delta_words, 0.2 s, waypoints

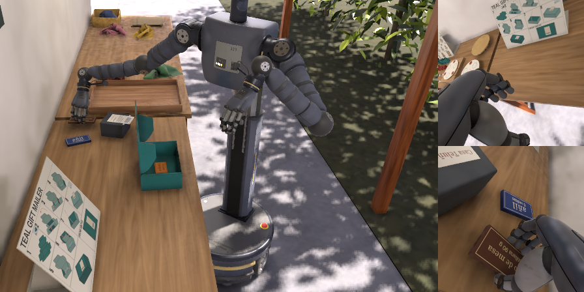R -630 1021 1841, -11 99 -4, 7 -3 -100, 50, tips 16 14 124, 21 80 125, 4 79 126, -12 74 122, -28 76 109. L 85 698 1259, 0 100 0, 71 0 71, 68, tips 15 -5 125, 21 -88 126, 4 -88 126, -13 -89 122, -27 -90 108. Base. Camera 1062, 3 53 85, 100 -5 0

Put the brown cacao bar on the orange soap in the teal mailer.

R right 30 up 110 near 40 close 14t501525495i500487498m501491498r500498500l500500500 L up 1 tipaway 0 open 1t500500500i500500500m500500500r500500500l500500500 B500500500
